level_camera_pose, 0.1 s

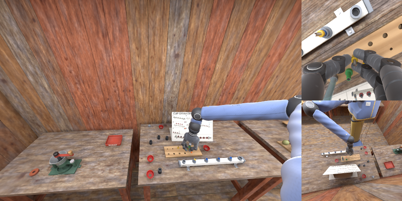R 316 778 538, 0 100 0, -85 0 52, 0, tips 0 -12 177, 15 12 178, -15 10 179. Base. Camera 886, 0 50 87, 100 0 0
R579695385500600500415500552000t500500500i500500500m500500500 B500500500

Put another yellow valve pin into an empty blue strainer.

R593693377501600500415501553000t500503499i500498499m500497499
